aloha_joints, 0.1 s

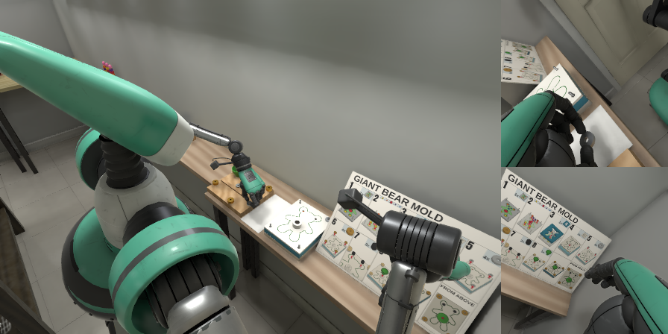R joints 2 66 46 128 78 -106 20, 337 -400 370, 0 0 -100, 100 0 0, 96, tips 15 -12 123, 21 106 124, 4 106 125, -13 107 122, -28 104 102. L joints 80 65 -101 110 111 -48 -60, 383 163 71, 0 0 -100, 0 100 0, 7, tips 17 -30 106, 18 -61 109, 6 -43 69, -10 -41 61, -22 -40 55. Torso joints 347. Base. Camera -12 -479 810, 42 68 -60, 83 -55 -3
[1.399, 1.135, -1.755, 1.913, 1.937, -0.837, -1.055, 0.07, 0.017, -0.030, 0.106, 0.018, -0.061, 0.109, 0.006, -0.043, 0.069, -0.010, -0.041, 0.061, -0.022, -0.040, 0.055, 0.030, 1.150, 0.806, 2.232, 1.369, -1.855, 0.348, 1.00, 0.015, -0.012, 0.123, 0.021, 0.106, 0.124, 0.004, 0.106, 0.125, -0.013, 0.107, 0.122, -0.028, 0.104, 0.102, 0.347, 0.000, 0.000, 0.000]

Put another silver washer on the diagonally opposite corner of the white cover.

[1.423, 1.000, -1.768, 1.908, 1.865, -0.792, -0.894, 0.04, 0.017, -0.032, 0.105, 0.019, -0.057, 0.107, 0.006, -0.043, 0.069, -0.010, -0.041, 0.061, -0.021, -0.040, 0.055, 0.031, 1.149, 0.807, 2.233, 1.370, -1.856, 0.349, 1.00, 0.015, -0.012, 0.123, 0.021, 0.106, 0.124, 0.004, 0.106, 0.125, -0.013, 0.107, 0.122, -0.028, 0.104, 0.102, 0.347, 0.000, 0.000, 0.000]
